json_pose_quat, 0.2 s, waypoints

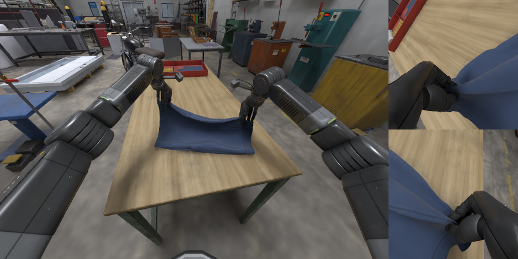R 644 -230 893, -26 12 -96, 95 -17 -28, 0, tips 16 39 125, 22 51 126, 4 49 125, -13 47 122, -28 49 109. L 729 133 922, -14 9 -99, -97 19 16, 0, tips 15 -44 123, 22 -53 126, 3 -49 126, -12 -47 121, -28 -49 109. Base. Camera 167 -1 1272, 74 -1 -67, -1 -100 0
{"right": {"position": [0.644, -0.230, 0.893], "rotation": [0.131, -0.761, -0.633, 0.065], "gripper": 0.000, "thumb": [0.016, 0.039, 0.125], "index": [0.022, 0.051, 0.126], "middle": [0.004, 0.049, 0.125], "ring": [-0.013, 0.047, 0.122], "little": [-0.028, 0.049, 0.109]}, "left": {"position": [0.729, 0.133, 0.922], "rotation": [0.026, 0.633, -0.769, -0.081], "gripper": 0.000, "thumb": [0.015, -0.044, 0.123], "index": [0.022, -0.053, 0.126], "middle": [0.003, -0.049, 0.126], "ring": [-0.012, -0.047, 0.121], "little": [-0.028, -0.049, 0.109]}, "base": [0.000, 0.000, 0.000]}

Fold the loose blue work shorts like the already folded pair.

{"right": {"position": [0.657, -0.231, 0.877], "rotation": [0.130, -0.762, -0.631, 0.066], "thumb": [0.022, 0.082, 0.098], "index": [0.018, 0.024, 0.112], "middle": [0.005, 0.037, 0.118], "ring": [-0.013, 0.048, 0.122]}, "left": {"position": [0.750, 0.132, 0.896], "rotation": [0.024, 0.626, -0.777, -0.064], "thumb": [0.021, -0.083, 0.099], "index": [0.018, -0.026, 0.112], "middle": [0.005, -0.037, 0.118], "ring": [-0.012, -0.047, 0.122]}, "base": [-0.001, 0.000, 0.000]}
